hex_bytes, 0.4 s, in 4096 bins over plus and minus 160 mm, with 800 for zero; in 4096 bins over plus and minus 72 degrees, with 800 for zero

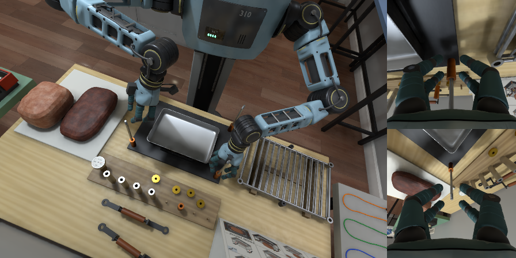R -107 516 334, -32 94 -13, 34 -1 -94, 29, tips 19 -23 131, 19 22 131, -19 23 131, -19 -23 131. L 193 692 219, -17 94 -30, 87 0 -50, 29, tips 19 23 131, 19 -23 131, -19 -23 131, -19 23 131. Base. Camera 744, 11 87 49, 99 -13 0

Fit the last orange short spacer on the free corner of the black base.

8E3A238AA7D37DA780BE88008008008008008008008008008008008008B189060A800800800BD1800800800800800800800800800800800800800800800
